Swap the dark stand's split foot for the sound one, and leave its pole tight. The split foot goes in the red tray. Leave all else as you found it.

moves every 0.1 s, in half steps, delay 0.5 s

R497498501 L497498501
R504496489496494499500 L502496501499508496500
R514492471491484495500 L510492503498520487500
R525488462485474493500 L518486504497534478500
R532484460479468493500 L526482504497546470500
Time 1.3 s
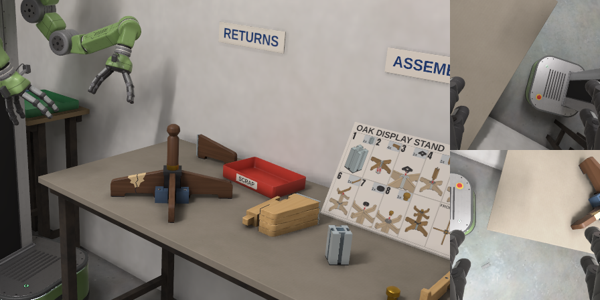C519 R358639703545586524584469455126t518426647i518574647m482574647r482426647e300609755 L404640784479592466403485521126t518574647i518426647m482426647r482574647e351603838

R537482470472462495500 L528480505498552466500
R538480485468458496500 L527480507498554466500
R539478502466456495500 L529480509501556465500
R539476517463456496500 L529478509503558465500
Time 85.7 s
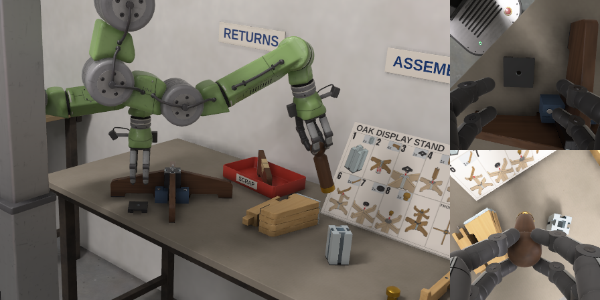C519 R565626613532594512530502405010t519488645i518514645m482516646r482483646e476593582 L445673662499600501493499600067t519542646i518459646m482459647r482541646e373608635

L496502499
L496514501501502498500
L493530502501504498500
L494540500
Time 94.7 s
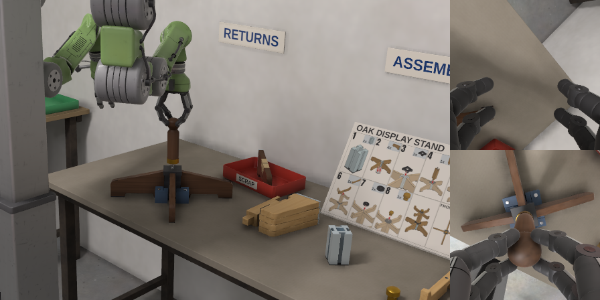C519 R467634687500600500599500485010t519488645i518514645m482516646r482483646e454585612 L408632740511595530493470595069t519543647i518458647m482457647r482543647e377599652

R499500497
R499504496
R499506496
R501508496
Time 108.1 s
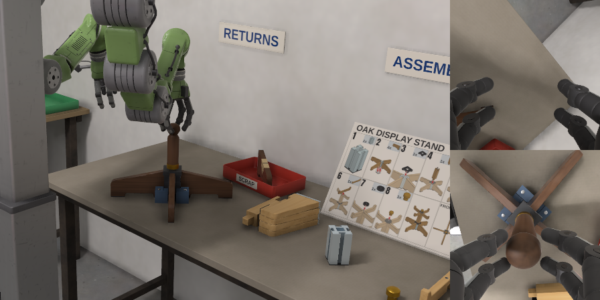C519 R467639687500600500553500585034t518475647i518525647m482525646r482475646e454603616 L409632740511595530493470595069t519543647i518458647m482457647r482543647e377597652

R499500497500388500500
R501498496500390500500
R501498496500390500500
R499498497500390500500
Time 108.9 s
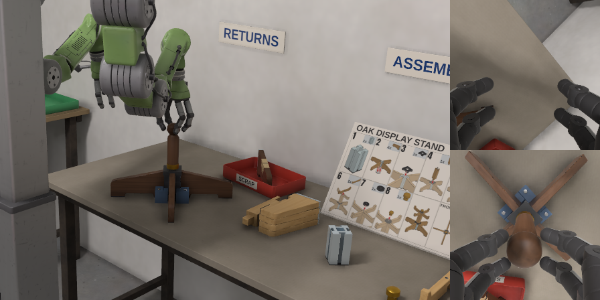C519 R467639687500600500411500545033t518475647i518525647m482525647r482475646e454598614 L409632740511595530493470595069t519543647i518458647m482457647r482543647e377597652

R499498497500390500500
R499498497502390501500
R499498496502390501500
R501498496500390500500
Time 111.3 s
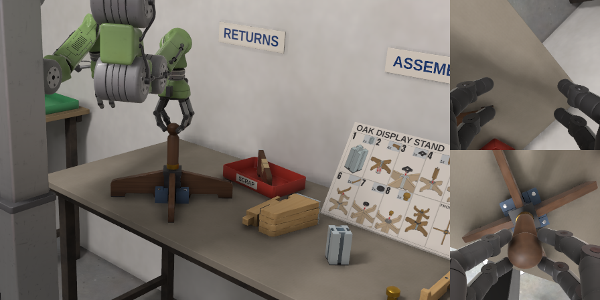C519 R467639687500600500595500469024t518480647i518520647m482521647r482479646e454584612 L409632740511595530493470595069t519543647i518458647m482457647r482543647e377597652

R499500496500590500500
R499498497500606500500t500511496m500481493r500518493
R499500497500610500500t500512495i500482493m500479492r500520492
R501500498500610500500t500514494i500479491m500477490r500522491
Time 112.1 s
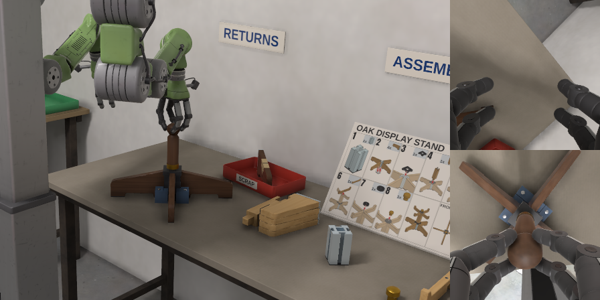C519 R467639687500600500561500421015t519485646i518516646m482518646r482482646e454587612 L409632740511595530493470595069t519543647i518458647m482457647r482543647e377597652

R500500500500612500500
R499500497500610500500
R498500499500610500500
R500500500500610500500
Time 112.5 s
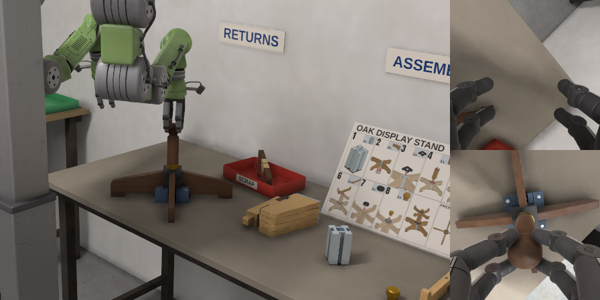C519 R467639687500600500483500401012t520486645i518515646m482517646r482483646e454591612 L409632740511595530493470595069t519543647i518458647m482457647r482543647e377597652

R501500498500610500500
R501500498500610500500
R500500500500610500500
R503500499500612500500
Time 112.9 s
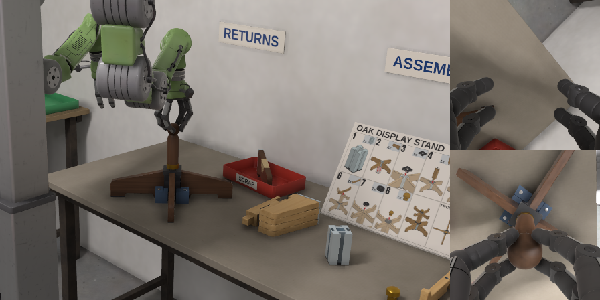C519 R467639687500600500416500447012t519486645i518515646m482517646r482483646e454594613 L409632740511595530493470595069t519543647i518458647m482457647r482543647e377597652

R503500499502610501500
R501500498502610501500
R501500498500612500500
R501500498500610500500
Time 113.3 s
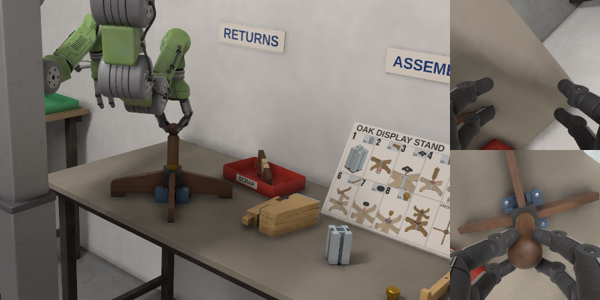C519 R467639687500600500404500526012t519486645i518515646m482517646r482482646e454598614 L408632740511595530493470595069t519543647i518458647m482457647r482543647e377597652

R503500499502610501500
R501500498502610501500
R501500496500612500500
R501500496500612500500
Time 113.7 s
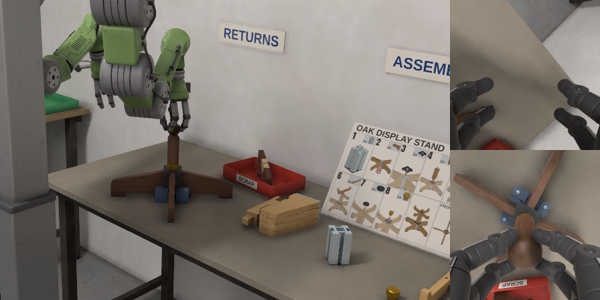C519 R467639687500600500455500589012t519486645i518515646m482517646r482482646e454601615 L408632740511595530493470595069t519543647i518458647m482457647r482543647e377597652

R501500498500602500500
R501500496500564500500
R501498496502524501500
hold
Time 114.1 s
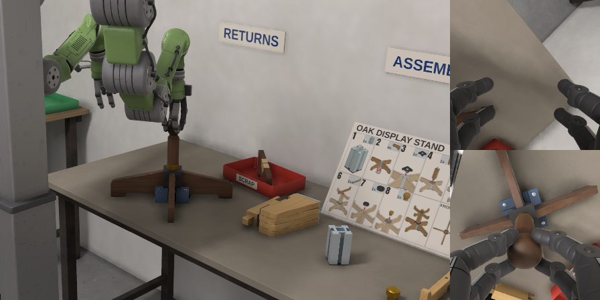C519 R467639687500600500535500594012t519486645i518515646m482517646r482482646e454603616 L408632740511595530493470595069t519543647i518458647m482457647r482543647e377597652

Rt499510495i500482492m500480492r500519492
Rt499508497i500486494m500484494r500516494
R501500496500496500500t499503498i500492496m500489496r500511496
R501500496500494500500t499496500i500502499m500499499r500501499
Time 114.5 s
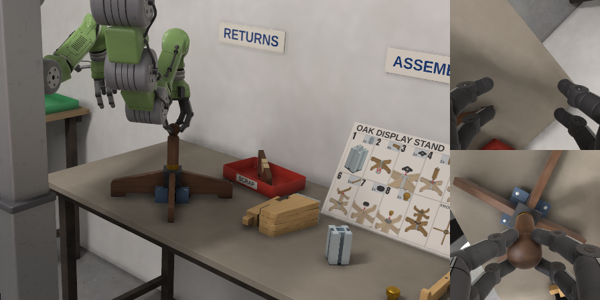C519 R467639687500600500588500548012t519486645i518515646m482517646r482482646e454605616 L409632740511595530493470595069t519543647i518458647m482457647r482543647e377597652

R501500496500494500500t499490502i500509501m500506501r500495501
R499500496500496500500t499490502i500510502m500508501r500494501
R499500497500496500500t499492501i500509502m500508501r500494501
R501498498501486498500t500497500i500504500m500504500
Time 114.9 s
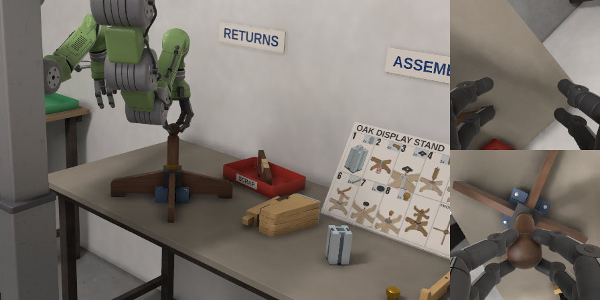C519 R467639687500600500588500548013t519486645i518515646m482517646r482482646e454605616 L408632740511595530493470595069t519543647i518458647m482457647r482543647e377597652

R501496498501450498500t500500499i500501500m500501500r500499500
R499498496500412500500t500501500i500499500
R499498496500392500500i500499500
R501498496500388500500
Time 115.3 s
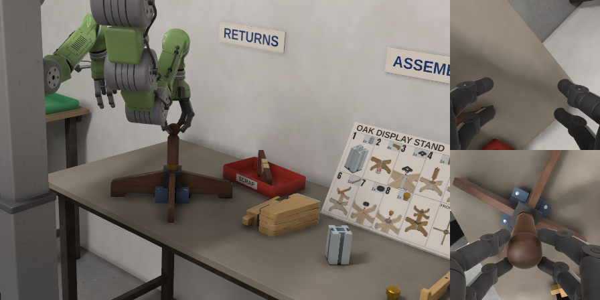C519 R467640687500600500586500551031t519476647i518523647m482523647r482477647e454605616 L409632740511595530493470595069t519543647i518458647m482457647r482543647e377597652

R501498498499390502500
R501498498499390502500
R501498498500390500500
R499498496502388501500
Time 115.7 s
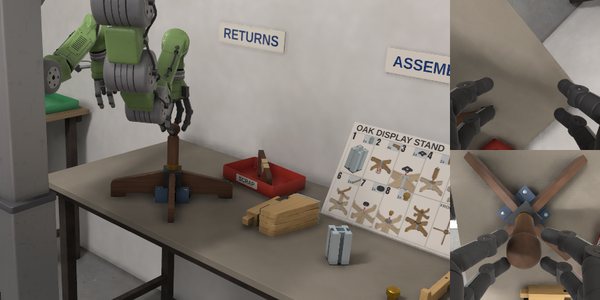C519 R467640687500600500554500584034t518475646i518525647m482525647r482475647e454604616 L409632740511595530493470595069t519543647i518458647m482457647r482543647e377597652

R499498496502388501500
R501498498500390500500
R501500498500390500500
R499498497500390500500
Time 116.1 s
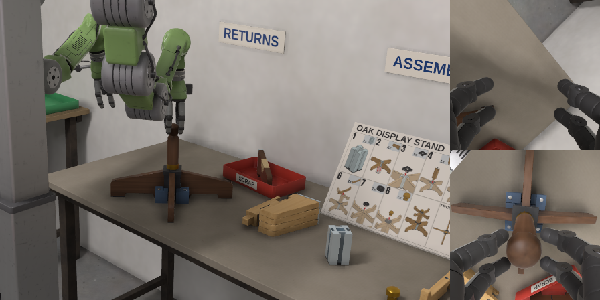C519 R467640687500600500473500596033t518475647i518525647m482525647r482475647e454602615 L409632740511595530493470595069t519543647i518458647m482457647r482543647e377597652

R501498496501390498500
R501498498500388500500
R499500496500390500500
R501498496502390501500
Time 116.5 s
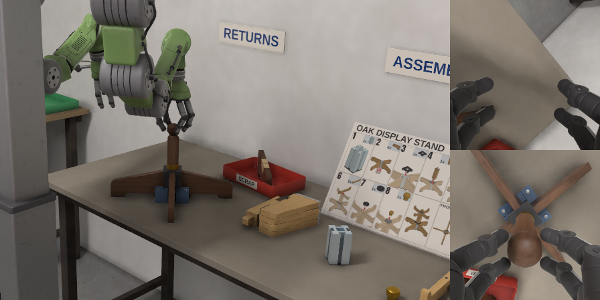C519 R467639687500600500411500545033t518475647i518525647m482525647r482475647e454599614 L409632740511595530493470595069t519543647i518458647m482457647r482543647e377597652

R499498497500390500500
R501498498500390500500
R499500497500388500500
R501500496502390501500
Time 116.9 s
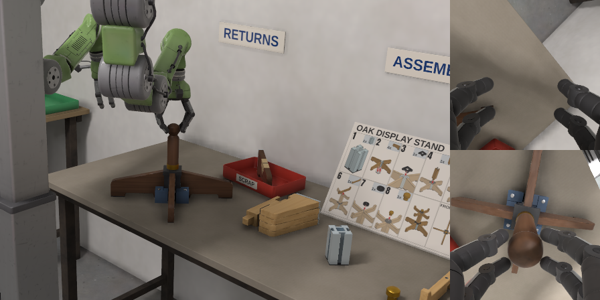C519 R467640687500600500407500463033t518475647i518525647m482525647r482475647e454596614 L409632740511595530493470595069t519543647i518458647m482457647r482543647e377597652

R499498496502390501500
R501498496500388500500
R501498498501390498500
R501498498502390501500
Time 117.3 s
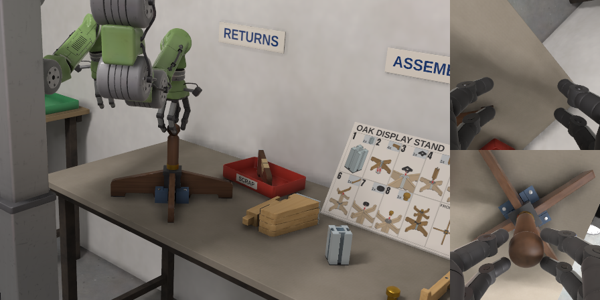C519 R467639687500600500464499407033t518475647i518525647m482525647r482475647e454593613 L409632740511595530493470595069t519543647i518458647m482457647r482543647e377597652

R499500497500390500500
R501498496500396500500
R499498496500436500500
R499498496500478500500
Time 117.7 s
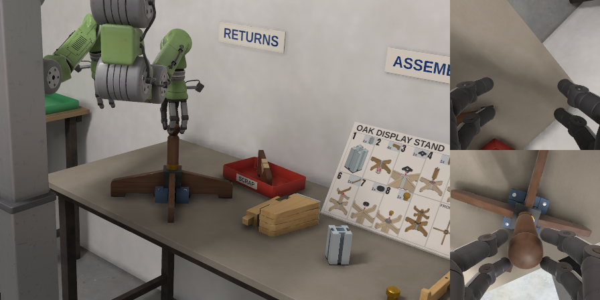C519 R468639687500600500555500416033t518475647i518525647m482525647r482475647e454589612 L409632740511595530493470595069t519543647i518458647m482457647r482543647e377597652

R501498498
R501498498
Rt500503500i500497500m500497500r500504500
R499498497502502501500t500505500i500495500m500495500r500506500
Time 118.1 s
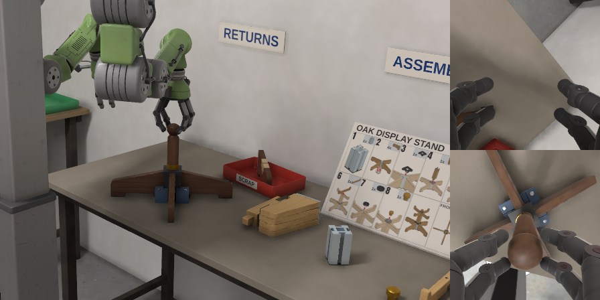C519 R467639687500600500595500468033t518475647i518525647m482525647r482475647e454586612 L409632740511595530493470595069t519543647i518458647m482457647r482543647e377597652

R501498498502504501500t500505500i500495500m500495500
R501500496500506500500t500505500i500495500m500495500r500506500
R501500496500506500500t500505500i500495500m500499500r500501500
R499500497500506500500t500505500i500495500
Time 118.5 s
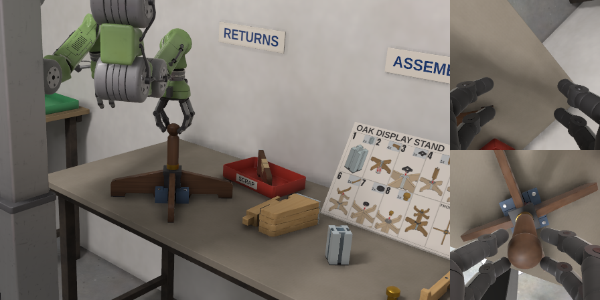C519 R467640687500600500596500471033t518475647i518525647m482525647r482475647e454586612 L409632740511595530493470595069t519543647i518458647m482457647r482543647e377597652

Rt500504499i500494498m500493498r500508498
R501500496500504500500t500509496i500486494m500483494r500517494
R501500496500514500500t500511495i500482492m500479492r500520492
R501498498500550500500m500482493
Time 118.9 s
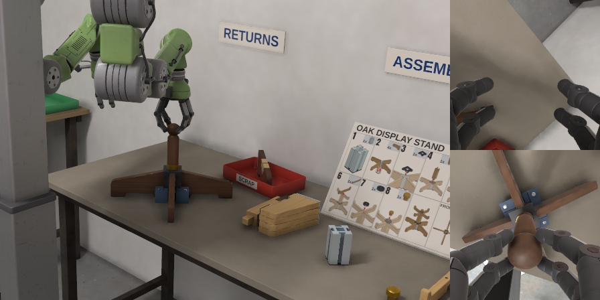C519 R467639687500600500595500468022t518481647i518519647m482521647r482480647e454586611 L409632740511595530493470595069t519543647i518458647m482457647r482543647e377597652

R499498497500588500500
R499498497500606500500
R499498497500610500500t500511495i500482492m500481492r500521491
R501498498501612498500t499513494i500480491m500478491r500523490
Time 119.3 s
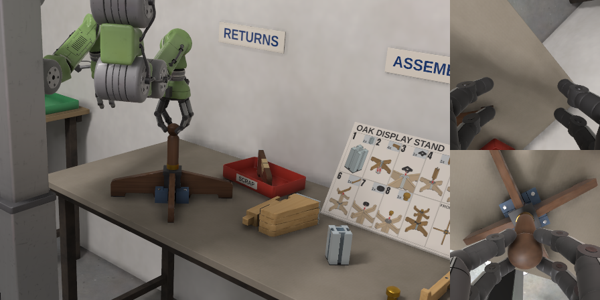C519 R467640687500600500593500464016t519484646i518517646m482519646r482482647e454586612 L409632740511595530493470595069t519543647i518458647m482457647r482543647e377597652

R501498498501610498500t499514494i500477490m500476490r500525489
R499498497500610500500
R499498497500610500500
R501498498500612500500
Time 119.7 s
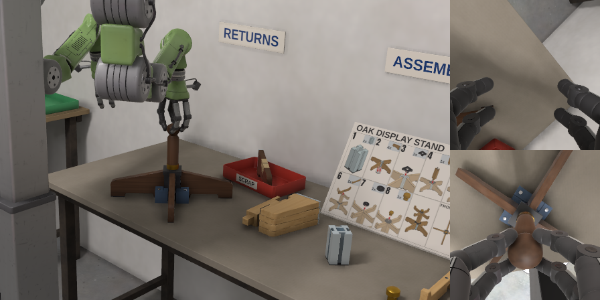C519 R467640687500600500544500410015t519485646i518516646m482518646r482482646e454590612 L409632740511595530493470595069t519543647i518458647m482457647r482543647e377597652

R501498498500612500500
R498498499500610500500
R498498499500610500500
R499500497500610500500
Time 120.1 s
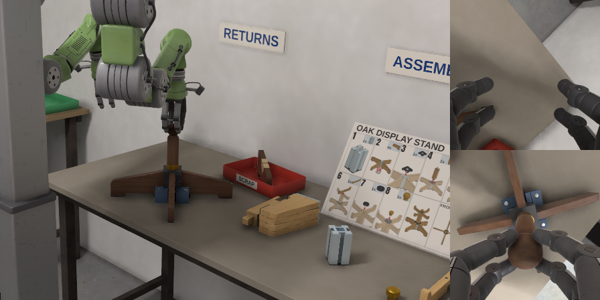C519 R467640687500600500463500407014t519486645i518516646m482518646r482483646e454594613 L409632740511595530493470595069t519543647i518458647m482457647r482543647e377597652

R501500498500610500500
R501498498500610500500
R500498500500610500500
R501500498500612500500
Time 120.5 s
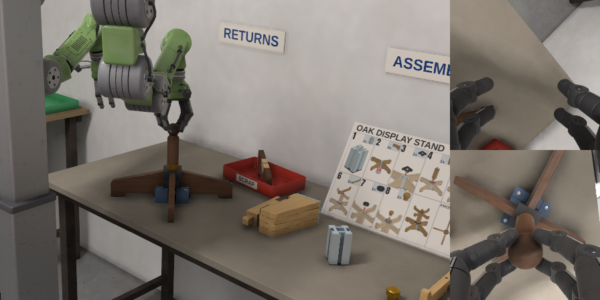C519 R467640687500600500410500456014t519486645i518516646m482518646r482483646e454596613 L409632740511595530493470595069t519543647i518458647m482457647r482543647e377597652

R501500498500610500500
R501500498500610500500
R501500498500610500500
R501498498500610500500
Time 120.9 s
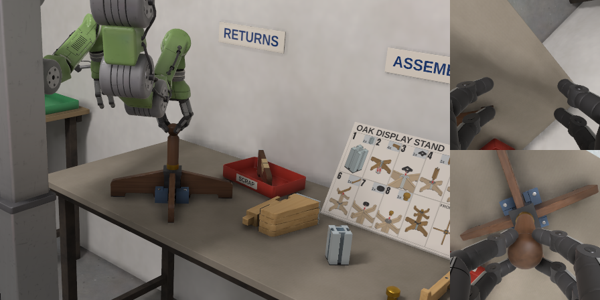C519 R467640687500600500407500536013t519486645i518516646m482518646r482483646e454599614 L408632740511595530493470595069t519543647i518458647m482457647r482543647e377597652

R501498498500610500500
R501500498500612500500
R501500496500612500500
R501500496500610500500
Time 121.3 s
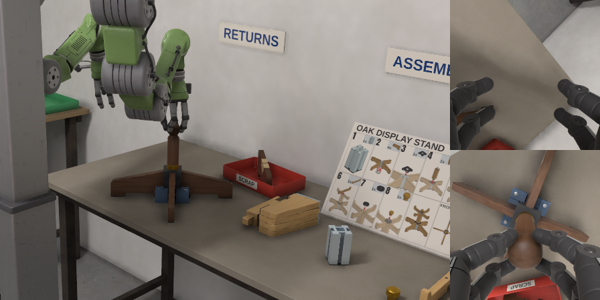C519 R467640687500600500474500597013t519486645i518515646m482518646r482483646e454603615 L408632740511595530493470595069t519543647i518458647m482457647r482543647e377597652

R501498498501602498500
R501498498502564501500
R501498496502522501500
hold
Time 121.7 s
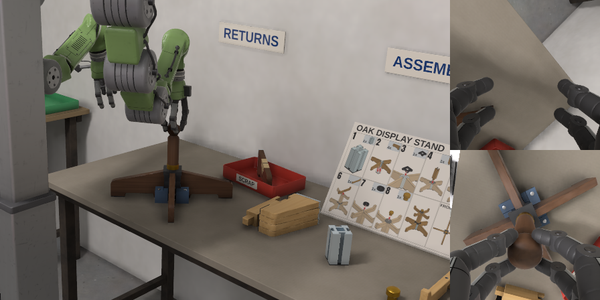C519 R467640687500600500545500589013t519486645i518515646m482517646r482483646e454604616 L409632740511595530493470595069t519543647i518458647m482457647r482543647e377597652

R501498498500500500500
hold
Rt499510496i501484493m501482493r501519492
R501498496500498500500t500503499i500494498m500494498r500507498
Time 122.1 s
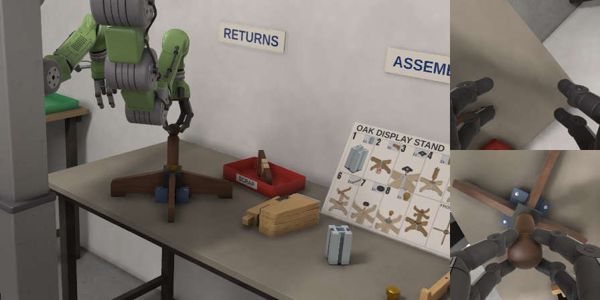C519 R467640687500600500588500548013t519486645i518515646m482517646r482483646e454605616 L408632740511595530493470595069t519543647i518458647m482457647r482543647e377597652

R501498496500496500500t500499500i500501500m500501500r500499500
R501500498500494500500t500499500i500501500r500499500
R499500497500494500500t500499500i500501500m500502500r500499500
R499500496500494500500t500498500i500502500m500502500r500499500
R501500496502488501500t499494500i500506500m500505500r500496500
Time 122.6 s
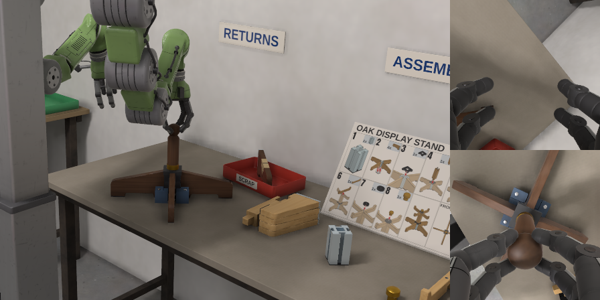C519 R467640687500600500588500548014t519485646i518515646m482518646r482482646e454605616 L408632740511595530493470595069t519543647i518458647m482457647r482543647e377597652

R501500496500450500500t499492500i500507500m500506500r500495499
R501498496501412498500i500506500
R499498497500394500500m500501500r500499499
R499498497500390500500i500501500r500500501
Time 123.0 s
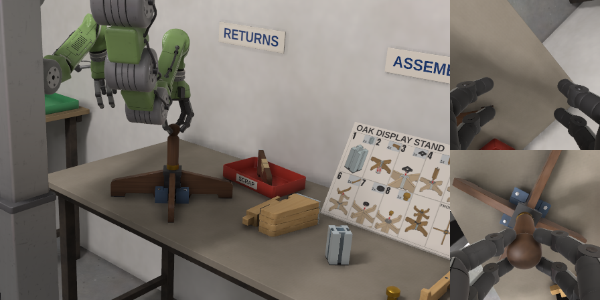C519 R467640687500600500586500551017t519483646i518517646m482520646r482479647e454605617 L408632740511595530493470595069t519543647i518458647m482457647r482543647e377597652

R499498496500388500500r500501500
R501498496500388500500
R501498498500390500500t500501501
R501498498500390500500
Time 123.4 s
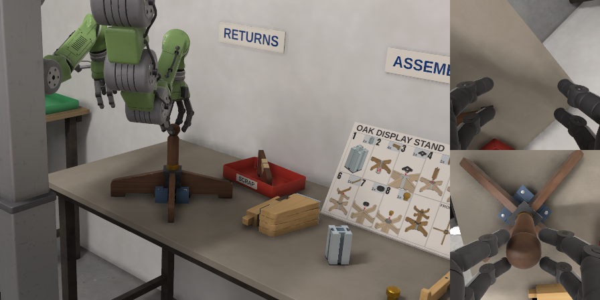C519 R467640687500600500562500578031t518476646i518524646m482525646r482475646e454604616 L409632740511595530493470595069t519543647i518458647m482457647r482543647e377597652

R501498498500388500500
R499500496500390500500
R499498496500390500500
R499498496500388500500
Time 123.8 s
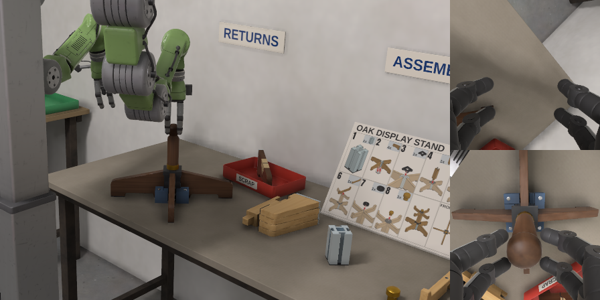C519 R467640687500600500483500599033t518475646i518525646m482525646r482476646e454602615 L408632740511595530493470595069t519543647i518458647m482457647r482543647e377597652

R501498498500390500500
R501500498500390500500
R501500496500390500500
R499498496500390500500
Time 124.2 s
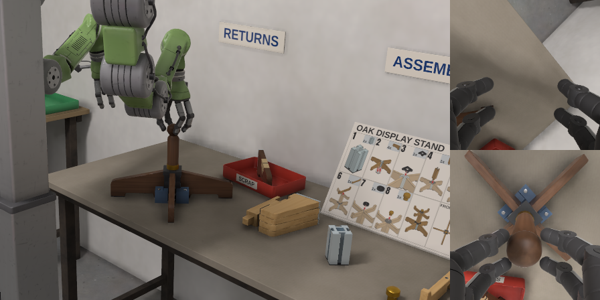C519 R467640687500600500411500545032t518476647i518525646m482525646r482476646e454599614 L409632740511595530493470595069t519543647i518458647m482457647r482543647e377597652

R499498497500390500500
R499498497500388500500
R501498498500388500500
R501498496500390500500
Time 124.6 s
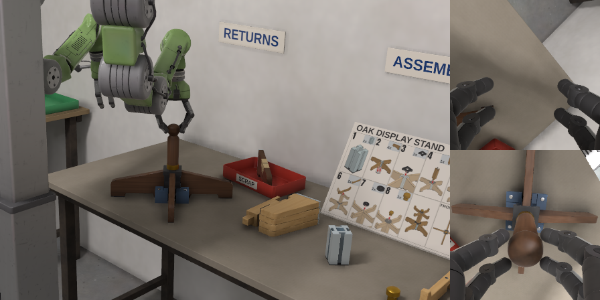C519 R467640687500600500404500474032t518476647i518525646m482525646r482476646e454597614 L409632740511595530493470595069t519543647i518458647m482457647r482543647e377597652

R501498496502390501500
R501498498502390501500
R499500496500390500500
R499498497500390500500
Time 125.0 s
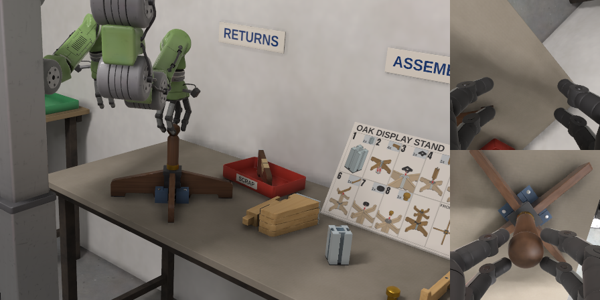C519 R467640687500600500465500406032t518476647i518525646m482525646r482476646e454593613 L409632740511595530493470595069t519543647i518458647m482457647r482543647e377597652

R501498498500390500500
R501498496500396500500
R499500496500434500500
R501498498
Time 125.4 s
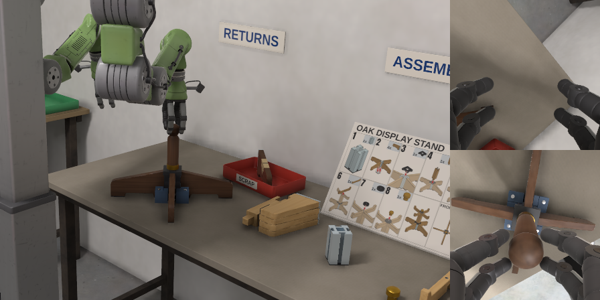C519 R467640687500600500536500407032t518476647i518525646m482525646r482476646e454590612 L409632740511595530493470595069t519543647i518458647m482457647r482543647e377597652

hold
Re501476496
Re499474496
hold
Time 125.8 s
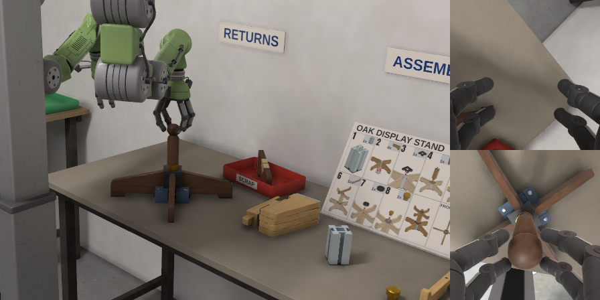C519 R467640687500600499592500462032t518476647i518525646m482525646r482476646e454587612 L409632740511595530493470595069t519543647i518458647m482457647r482543647e377597652

hold
R499500496502502501500t500504500i500498501m500498501r500502501
R499500496500504500500t500506500i500496501m500496501r500504501
R501498498500506500500i500496500m500496500r500504500
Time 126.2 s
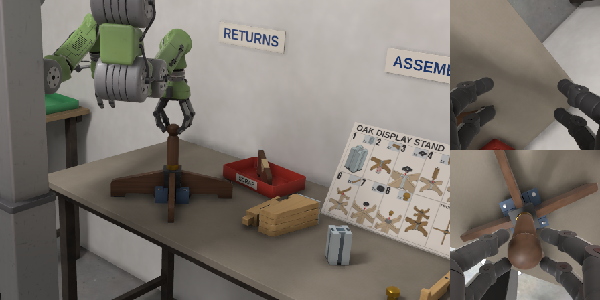C519 R468640687500600500596500472032t518476647i518525646m482525646r482476646e454584612 L409632740511595530493470595069t519543647i518458647m482457647r482543647e377597652

Rt500506500i500494500m500494500r500506500
R501500498500504500500t500506500i500494500m500494500r500506500
R501500496500506500500t500501500i500495500m500499500r500501500
R499500496500506500500t500502499i500498499m500497499r500503499
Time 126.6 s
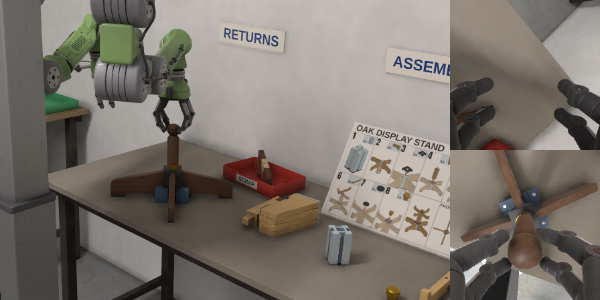C519 R467640687500600500596500471031t518477647i518524646m482524646r482476646e453584611 L409632740511595530493470595069t519543647i518458647m482457647r482543647e377597652

R501500496500512500500t500511495i500486494m500483493r500516493
R501500496500548500500t500519491i500476489m500473488r500526488
R499500496500588500500t500519492i500476489m500472488r500527488e500508500
R499498497500606500500t499518492i500477489m500472487r500528487
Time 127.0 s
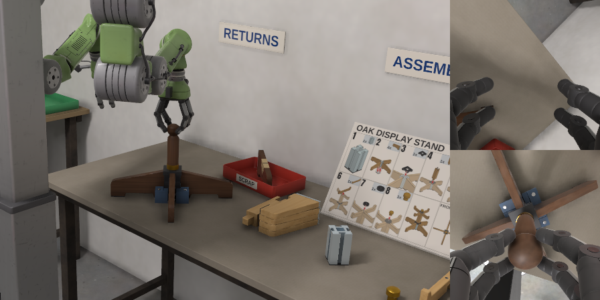C519 R467640687500600500595500468019t519483647i518519647m482521647r482480647e454584612 L409632740511595530493470595069t519543647i518458647m482457647r482543647e377597652

R499498497500610500500t499519491i500474487m500469485r500531485
R499498497500610500500t499520490i500471484m500465482r500534482
R499500497500610500500t499521489i500469483m500464481r500535481
R499498497500610500500
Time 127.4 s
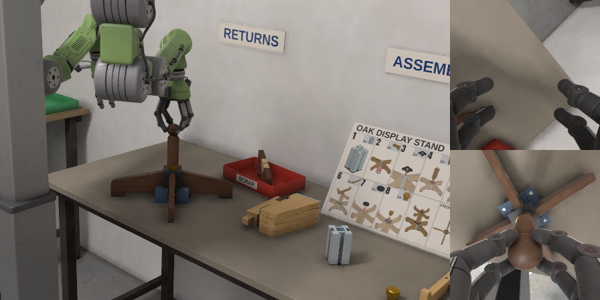C519 R467640687500600500587500451013t519486646i518515646m482519646r482482646e454585612 L409632740511595530493470595069t519543647i518458647m482457647r482543647e377597652

R499498497500610500500m500465482r500534482
R498500499500610500500
R500500500501610498500
R499500497500610500500
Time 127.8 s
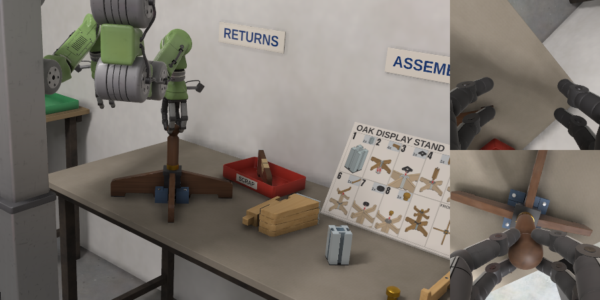C519 R467640687500600500515500401010t520488645i518514645m482519646r482483646e454589612 L409632740511595530493470595069t519543647i518458647m482457647r482543647e377597652

R498500499500610500500
R500500500500610500500
R500500500500606500500
R500500500500588500500
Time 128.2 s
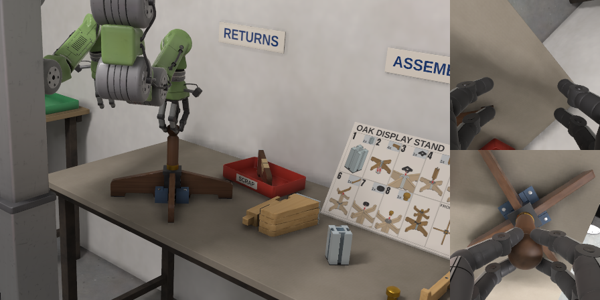C519 R467640687500600500445500416006t520492644i518514645m482518646r482483646e454592612 L409632740511595530493470595069t519543647i518458647m482457647r482543647e377597652

R500500500500570500500
R500500500500560500500
R500500500500558500500
R502500501500558500500
